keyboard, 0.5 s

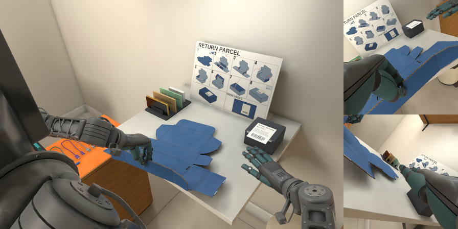R 238 653 509, -8 88 47, -34 -46 82, 29, tips 56 104 74, 27 143 97, 4 153 102, -18 145 98. L -134 609 578, 14 99 -5, -72 6 -69, 0, tips 17 -40 124, 22 -53 126, 5 -50 124, -13 -46 121. Base. Camera 1525, -4 58 81, 100 8 0

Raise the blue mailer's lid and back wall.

L> d15 r30 w18 k6 e4 l3
